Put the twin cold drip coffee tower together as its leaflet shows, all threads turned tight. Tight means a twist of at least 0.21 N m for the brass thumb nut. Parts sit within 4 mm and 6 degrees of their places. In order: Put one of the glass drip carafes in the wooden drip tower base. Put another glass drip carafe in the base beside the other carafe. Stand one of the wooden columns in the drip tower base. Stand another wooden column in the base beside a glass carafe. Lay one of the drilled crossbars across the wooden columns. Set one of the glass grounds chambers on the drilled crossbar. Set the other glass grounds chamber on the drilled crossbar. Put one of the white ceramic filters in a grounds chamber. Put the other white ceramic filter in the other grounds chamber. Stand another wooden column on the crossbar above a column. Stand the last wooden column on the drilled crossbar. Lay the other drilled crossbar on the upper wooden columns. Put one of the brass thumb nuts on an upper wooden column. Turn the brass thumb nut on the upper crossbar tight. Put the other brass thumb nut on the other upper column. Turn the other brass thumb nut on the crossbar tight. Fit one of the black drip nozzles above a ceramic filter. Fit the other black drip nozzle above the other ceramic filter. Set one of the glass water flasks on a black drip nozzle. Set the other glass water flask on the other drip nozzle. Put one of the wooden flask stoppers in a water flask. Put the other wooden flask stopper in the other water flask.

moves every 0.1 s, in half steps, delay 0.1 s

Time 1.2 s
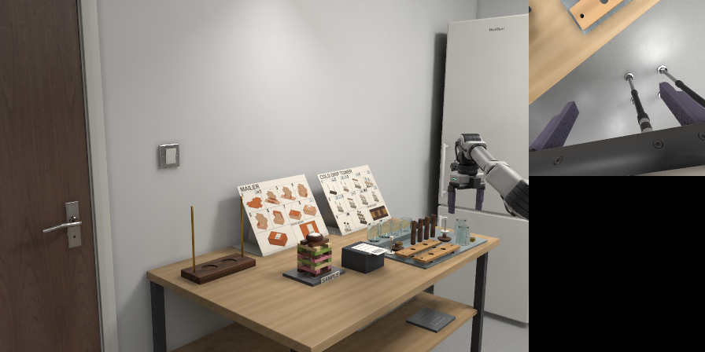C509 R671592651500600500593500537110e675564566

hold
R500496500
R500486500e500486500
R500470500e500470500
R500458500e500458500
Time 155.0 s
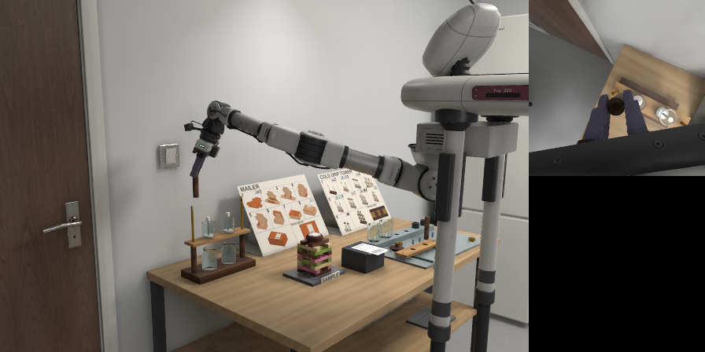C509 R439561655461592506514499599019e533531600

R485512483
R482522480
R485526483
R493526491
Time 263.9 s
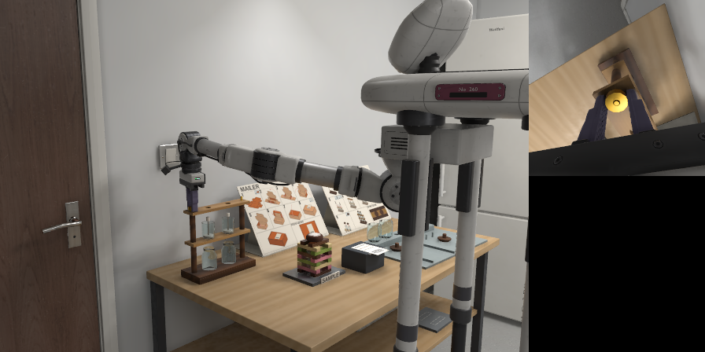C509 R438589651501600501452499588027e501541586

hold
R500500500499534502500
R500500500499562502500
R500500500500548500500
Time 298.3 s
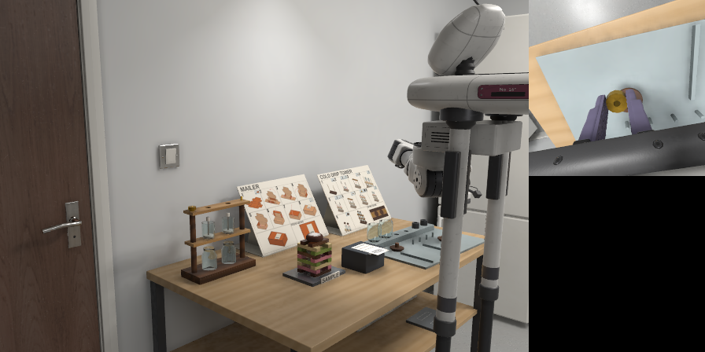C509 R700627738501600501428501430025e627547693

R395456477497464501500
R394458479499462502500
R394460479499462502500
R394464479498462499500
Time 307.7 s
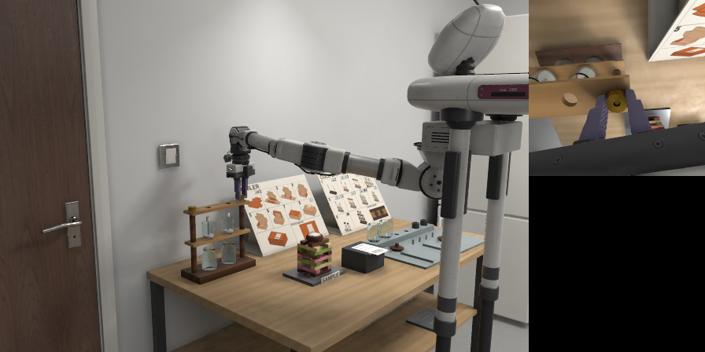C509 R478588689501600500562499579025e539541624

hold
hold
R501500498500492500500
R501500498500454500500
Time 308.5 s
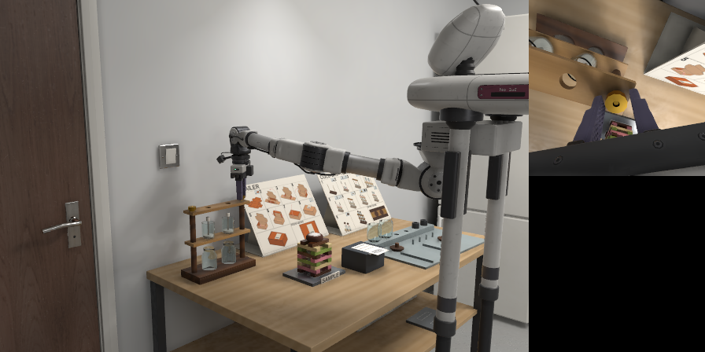C509 R478588689501600501513499599034e539541623

R500500500500386500500
R502500501500386500500
R500500500500388500500
R500500500500388500500
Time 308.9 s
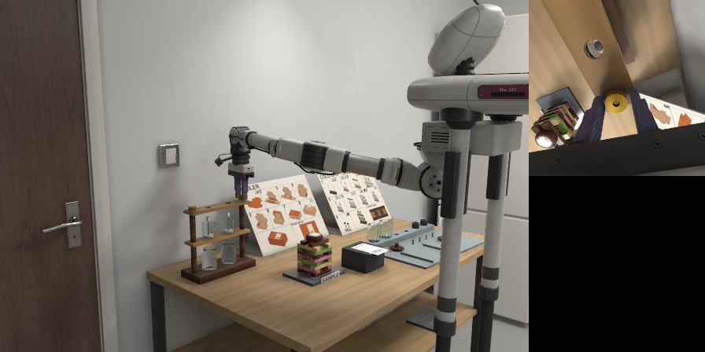C509 R478588689502600500436501577034e539540623

R500500500500386500500
R500500500500386500500
R500500500500388500500
R500500500498388499500
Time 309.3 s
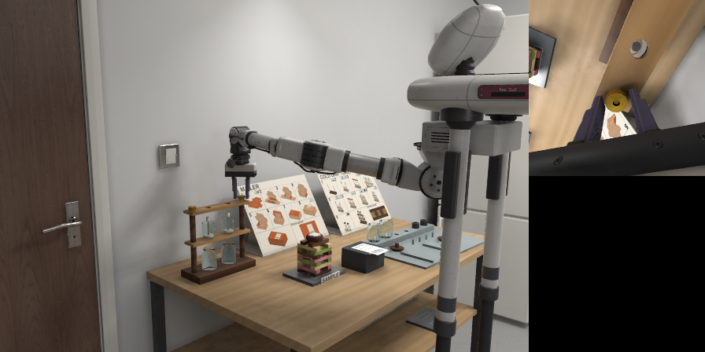C509 R478588689501600500400501506034e539539623

R500500500498388499500
R500500500500386500500
R500500500499386502500
R500500500500388500500
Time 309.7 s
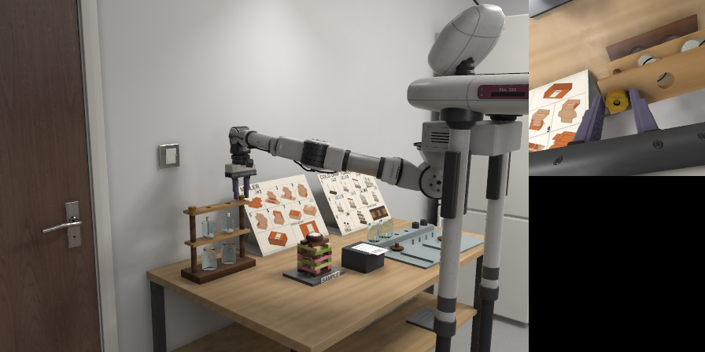C509 R478588689502600500428501431034e539539624

R500500500500388500500
R500500500500386500500
R500500500500386500500
R500500500500388500500
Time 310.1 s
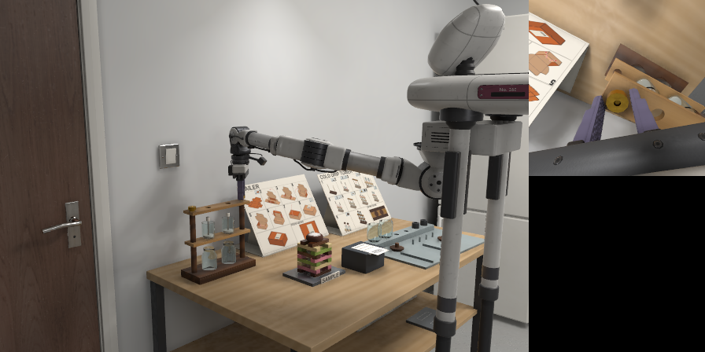C509 R478588689501600500502500400034e539538623

R500500500498388499500
R500500500498388499500
R500500500500386500500
R500500500500386500500
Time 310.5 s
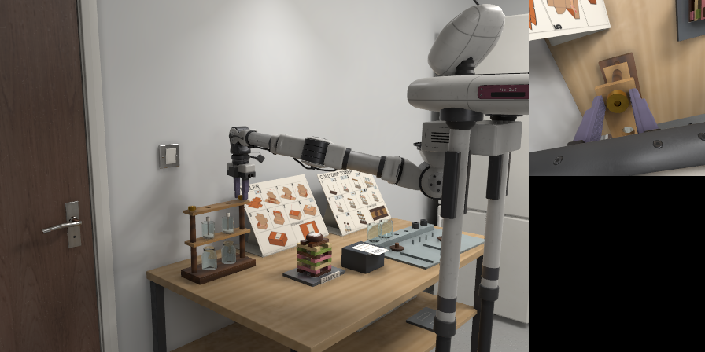C509 R478588689501600500574499433034e540537624

R500500500500388500500
R500500500498388499500
R500500500498394499500
R500500500500432500500
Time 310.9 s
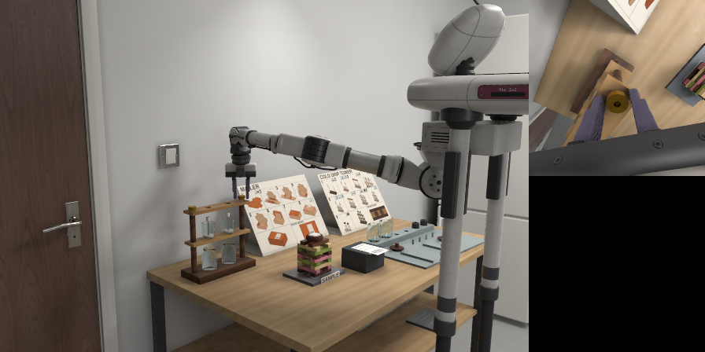C509 R478588689501600500600499509034e540536624

R500500500
R500500500500496500500
R500500500500500500466
R500500500
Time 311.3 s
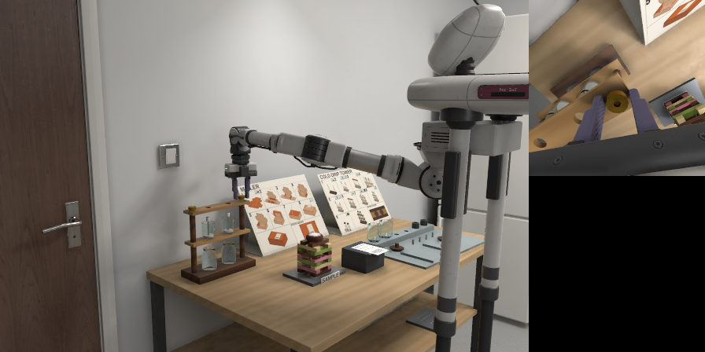C509 R478588689501600500592499538034e540536624

hold
hold
hold
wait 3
R500500500500546500500
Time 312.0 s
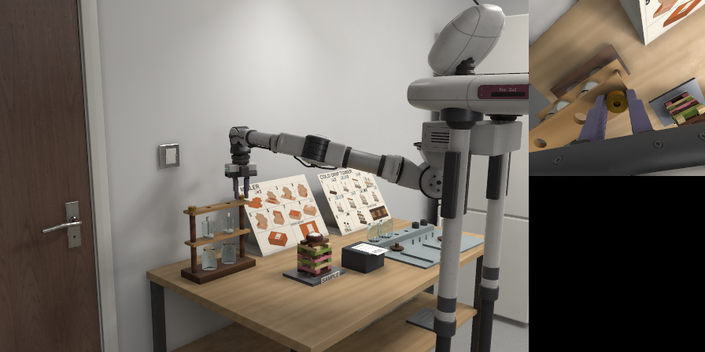C509 R478588689501600500592499538027e540536624

R500500500500592500500
R500500500500612500500
R500500500500612500500
R498500499500612500500
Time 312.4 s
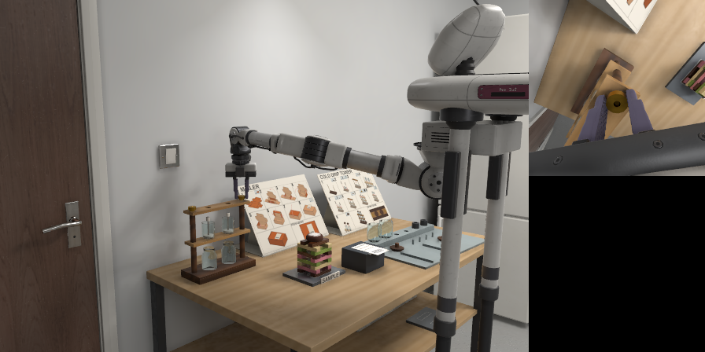C509 R478588689501600500599499487027e540536624

R498500499502612501500
R497500501502614501500
R497500501500614500500
R497500501500612500500
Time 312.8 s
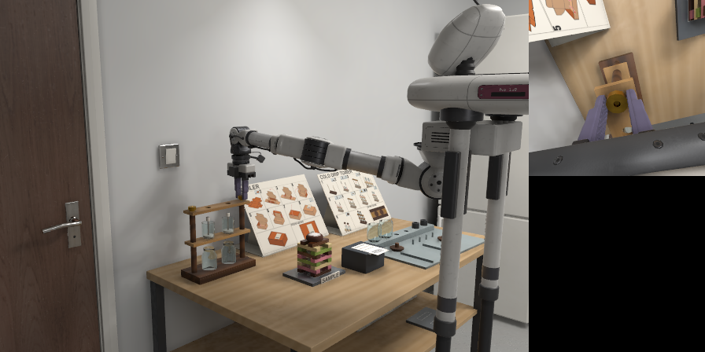C509 R479588689501600500558499418027e540537623

R497500501502612501500
R499500502502614501500
R499500502500614500500
R500500500500612500500
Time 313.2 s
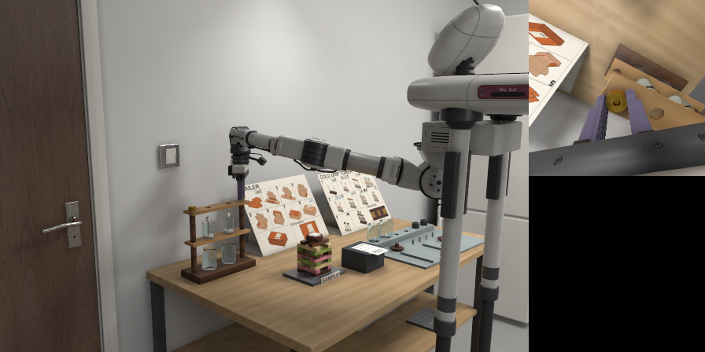C509 R478588689501600500479500402025e539538623

R500500500503612499500
R500500500501614498500
R500500500500614500500
R500500500500612500500
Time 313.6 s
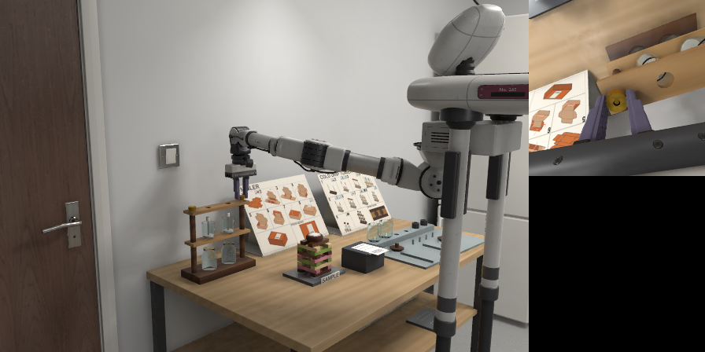C509 R478588689501600500414501448025e539539624

R500500500501612498500
R500500500501614498500
R500500500500614500500
R498500499500612500500
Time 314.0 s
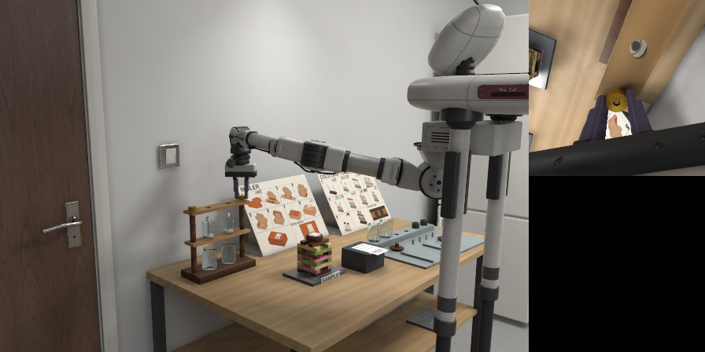C509 R478588689501600500404501528025e539540624

R498500499501612498500
R497500501500614500500
R497500501502614501500
R497500501502612501500
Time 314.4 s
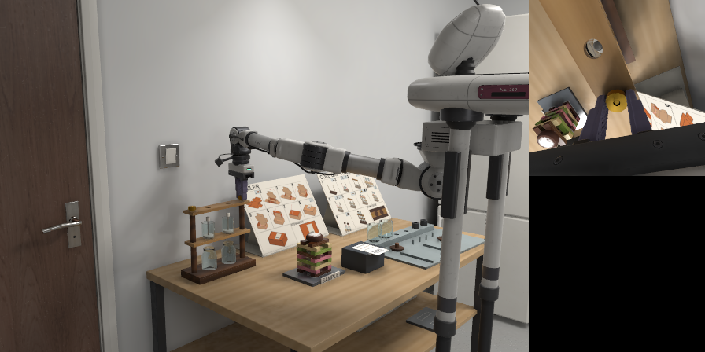C509 R479588689501600500455501589025e539540624

R497500501502612501500
R497500501502614501500
R497500501502606501500
R497500501500568500500
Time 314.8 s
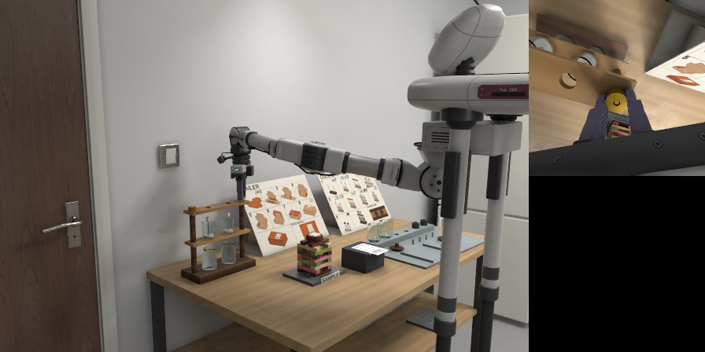C509 R479588689501600500535500594025e539541623

hold
hold
R499500502502500501500
hold
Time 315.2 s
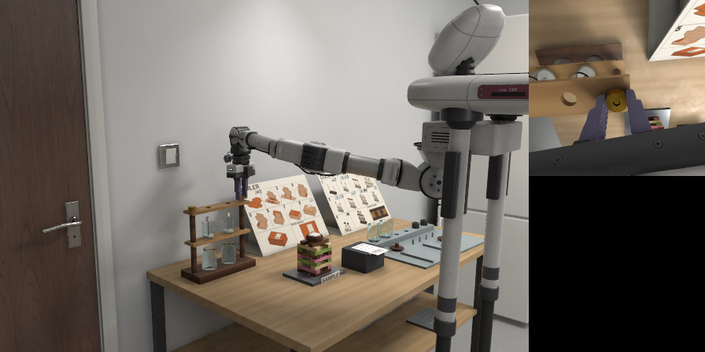C509 R479588689501600499561500579025e539541623

hold
R497500503500500500510
R497500503500500500509
hold
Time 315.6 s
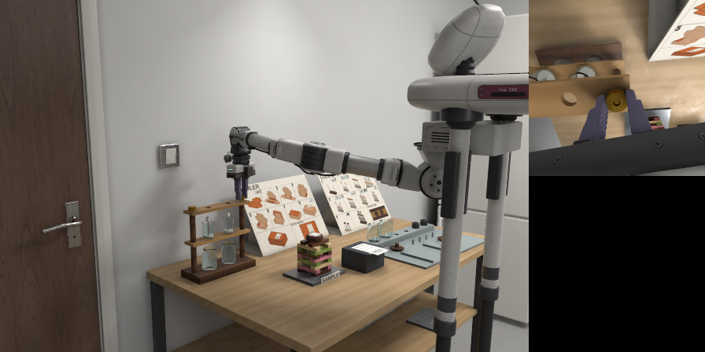C509 R479588689501600500561500579025e539541623

R499500502502498501500
hold
hold
R500500500500492500500
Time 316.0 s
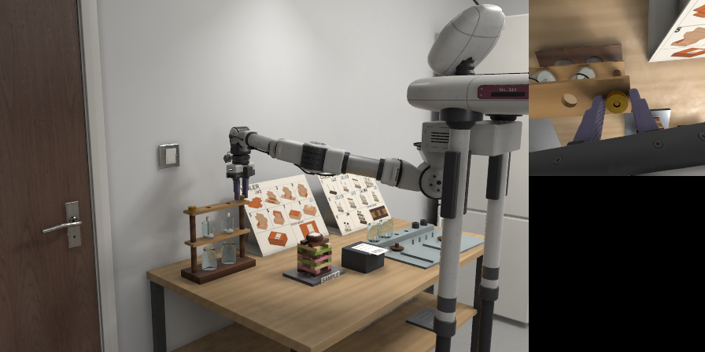C509 R478588689501600500561499579034e539541623

R500500500500454500500
R500500500500412500500
R500500500500392500500
R500500500500388500500
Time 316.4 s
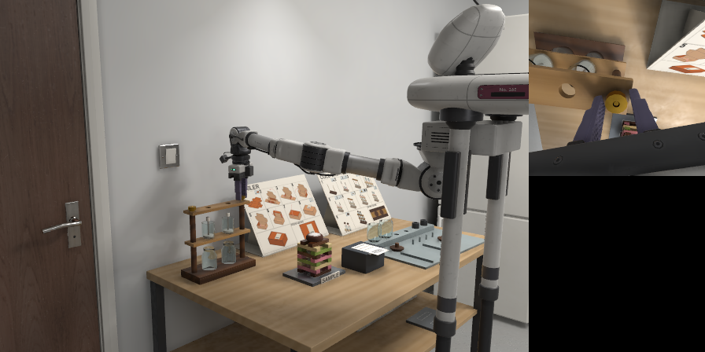C509 R478588689501600500533499594034e539541623

R500500500500388500500
R500500500500386500500
R500500500500386500500
R500500500500388500500
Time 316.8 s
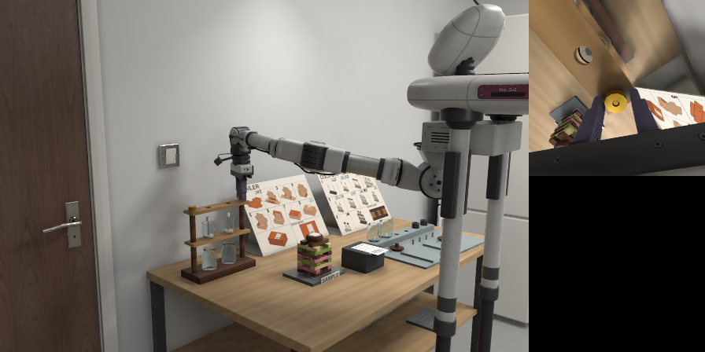C509 R478588689501600500453500589034e539540623

R500500500500388500500
R500500500500386500500
R500500500500386500500
R500500500500388500500
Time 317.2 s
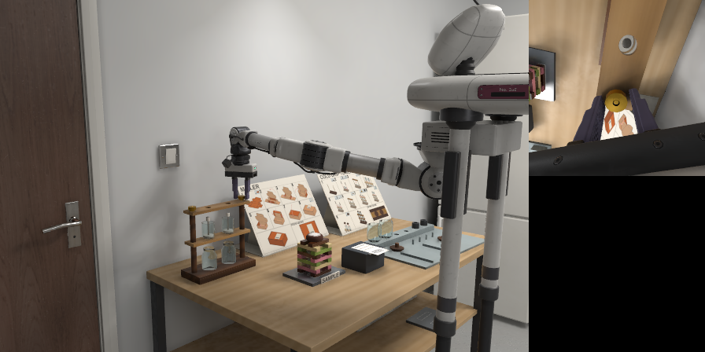C509 R478588689501600500403501526034e539540623

R500500500500388500500
R500500500500388500500
R500500500500386500500
R500500500500386500500
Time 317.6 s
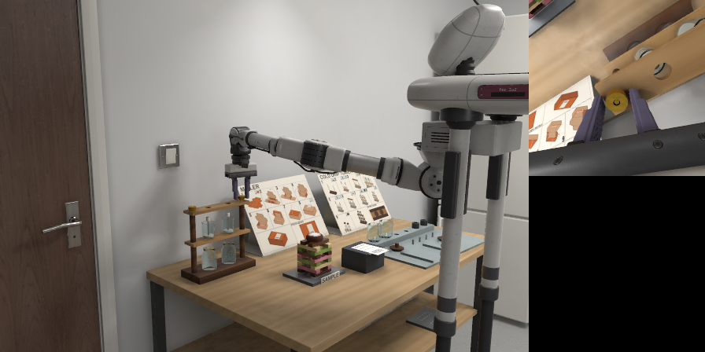C509 R478588689501600500415501447034e539539623

R500500500500388500500
R500500500500388500500
R500500500500386500500
R500500500500386500500
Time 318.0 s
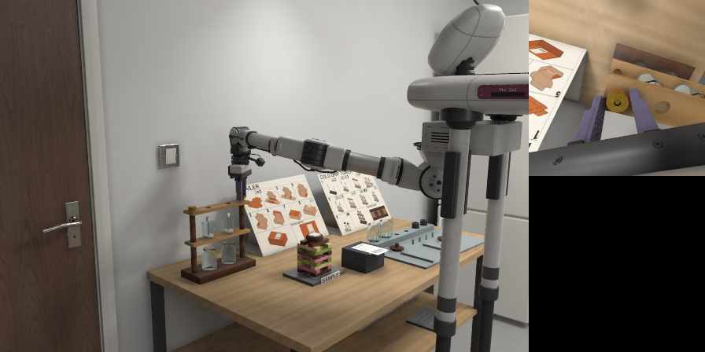C509 R478588689501600500481501402034e539538623

R500500500498388499500
R500500500498388499500
R500500500500388500500
R500500500500386500500
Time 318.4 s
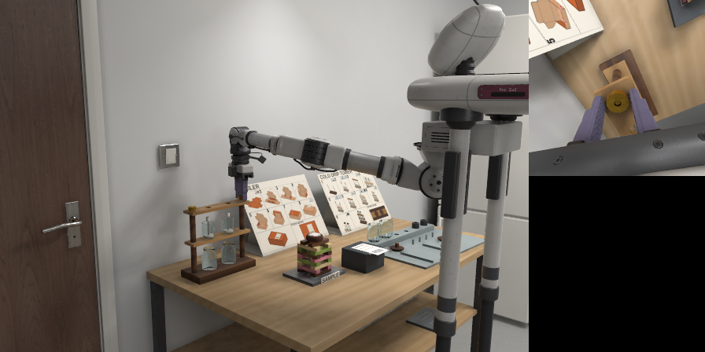C509 R478588689502600500559499419034e540538624

R500500500500386500500
R500500500500388500500
R500500500500388500500
R500500500498394499500
